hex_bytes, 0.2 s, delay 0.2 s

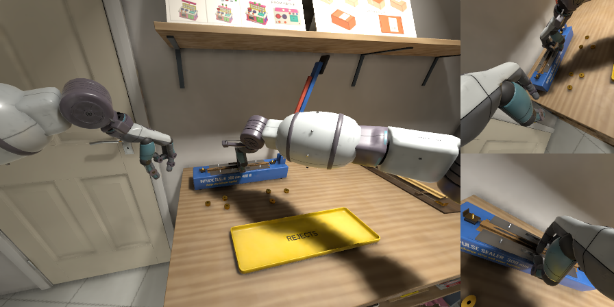R 49 367 601, -1 100 7, -8 -7 99, 0, tips 24 44 134, 27 72 135, 8 54 93. L -222 268 428, 1 100 0, -49 0 -87, 14, tips 21 -34 153, 23 -83 154, 8 -54 93. Base. Head 14 26. Camera 448, 0 44 90, 100 0 0

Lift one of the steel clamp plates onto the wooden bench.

7FC809803800800800FFF800800800800800800800800800800800800800800800E20800800800800800800800800800800800800800800
